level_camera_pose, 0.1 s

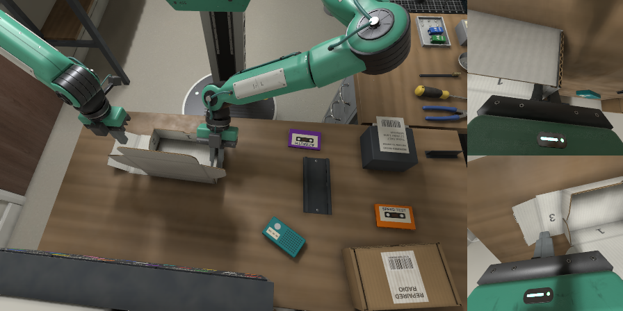R -358 655 337, 7 99 -14, 98 -9 -16, 0. L -88 715 272, -10 74 -67, 99 0 -15, 9. Base. Camera 752, -5 92 39, 100 5 0
R410664334507599486598491484000 L478679318490574433599500485009 B500500500

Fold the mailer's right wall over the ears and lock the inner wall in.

R399666336515599494598485484000 L478679318490574433599500485000
